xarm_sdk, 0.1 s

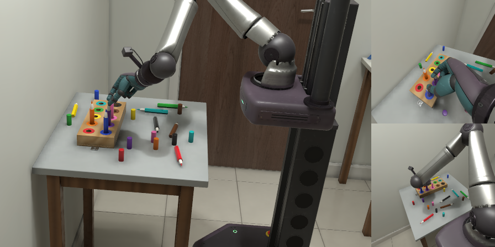R 575 62 151, 60 17 -78, 25 -97 -2, 11, tips 15 28 124, 15 66 126, 7 43 71, -10 41 64, -22 39 59. Base. Camera 344 1515 790, -1 -90 -44, -100 -3 8
arm.set_servo_cartesian([574.6, 62.4, 150.6, -178.9, -38.7, 13.6])
arm.set_gripper_position(99)
arm.move_thumb(14.7, 28.3, 124.4)
arm.move_index(14.9, 65.6, 125.5)
arm.move_middle(6.7, 43.3, 71.5)
arm.move_ring(-10.1, 40.7, 64.3)
arm.move_little(-21.7, 39.0, 59.1)
base.move(0.0, 0.0, 0.0)

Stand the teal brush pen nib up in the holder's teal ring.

arm.set_servo_cartesian([556.1, 3.8, 160.3, -179.1, -19.5, 10.2])
arm.set_gripper_position(98)
arm.move_thumb(14.8, 28.6, 124.3)
arm.move_index(14.8, 66.1, 125.6)
arm.move_middle(5.7, 43.3, 73.5)
arm.move_ring(-10.1, 40.6, 65.7)
arm.move_little(-21.6, 39.2, 59.3)
base.move(-0.1, 0.0, 0.0)
